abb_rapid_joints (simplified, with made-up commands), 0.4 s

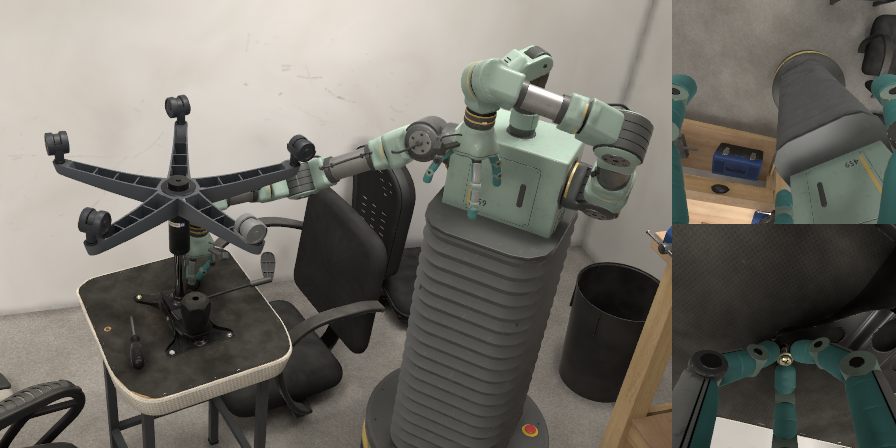R joints 13 56 10 62 81 -110 42, 356 -693 722, 2 -7 -100, 82 -57 6, 11, tips 0 -13 146, 12 8 146, -11 8 146. L joints 137 10 -93 81 -90 127 -60, 383 -8 1260, 0 0 -100, 0 -100 0, 142, tips 0 82 147, 71 -41 147, -71 -41 147. Torso joints 331. Camera 1857 393 2167, -75 -35 -56, -47 88 8
T_ROB_R: MoveAbsJ [12.9,55.5,10.4,61.7,81.4,-109.8,41.7], v10, fine, tool0;
T_ROB_R: g_MoveTo 11.4;
T_ROB_R: Set_thumb [0.0,-12.9,145.9];
T_ROB_R: Set_index [12.5,7.9,146.1];
T_ROB_R: Set_middle [-11.0,7.6,145.9];
T_ROB_L: MoveAbsJ [137.0,9.8,-92.7,81.2,-89.6,126.8,-59.6], v10, fine, tool0;
T_ROB_L: g_MoveTo 142.1;
T_ROB_L: Set_thumb [0.0,82.0,146.6];
T_ROB_L: Set_index [71.1,-41.0,146.5];
T_ROB_L: Set_middle [-71.1,-41.0,146.5];
Set_torso [330.6];

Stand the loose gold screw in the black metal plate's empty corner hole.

T_ROB_R: MoveAbsJ [12.7,55.3,10.4,61.6,81.1,-109.3,41.3], v10, fine, tool0;
T_ROB_R: g_MoveTo 7.7;
T_ROB_R: Set_thumb [0.0,-11.5,145.3];
T_ROB_R: Set_index [11.3,7.4,145.8];
T_ROB_R: Set_middle [-9.7,6.8,145.2];
